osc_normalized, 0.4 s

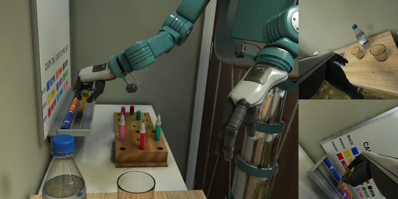R 530 -289 205, 2 -49 -87, 83 -47 28, 5, tips 15 34 124, 15 63 125, 7 45 63. L 458 201 256, 0 0 -100, -98 -20 0, 96, tips 15 12 123, 21 -106 124, 4 -106 125. Base. Camera 871 463 466, -59 -75 -30, -80 60 6

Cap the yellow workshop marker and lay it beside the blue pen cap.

[0.181, 0.055, -0.324, 0.266, 0.049, 0.053, 1.00, 0.001, 0.017, -0.007, 0.001, -0.016, -0.010, 0.000, 0.000, 0.000, 0.000, 0.000, 0.000, 0.000, 0.000, 0.000, -1.00, 0.000, 0.000, 0.000, 0.000, 0.000, 0.000, 0.000, 0.000, 0.000, 0.000, 0.000, 0.000]
